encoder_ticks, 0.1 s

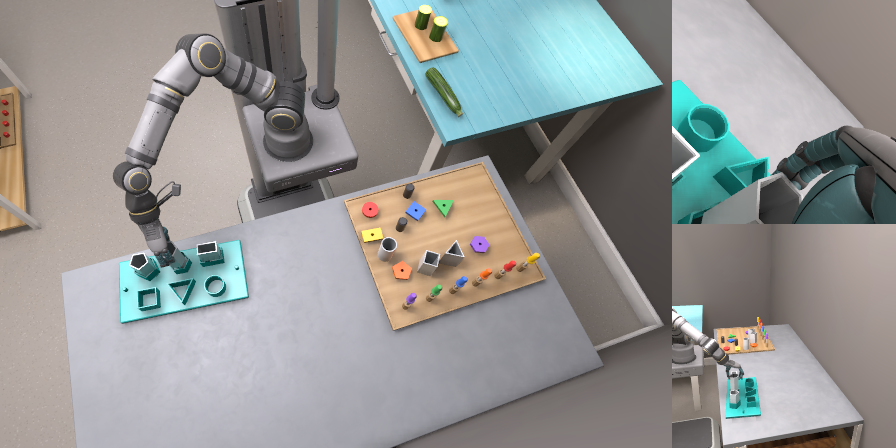R joints -69 -38 -121 96 -2 41 -57, 335 -387 948, 0 0 -100, 99 -10 0, 35, tips 13 13 104, 20 61 106, 6 61 105. Torso joints 516. Base. Camera 821 -162 1988, -38 17 -91, 33 94 4
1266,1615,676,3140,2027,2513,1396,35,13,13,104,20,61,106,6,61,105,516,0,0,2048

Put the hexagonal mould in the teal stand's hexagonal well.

1266,1613,675,3143,2025,2507,1396,20,15,35,100,19,50,103,5,51,102,516,0,0,2048
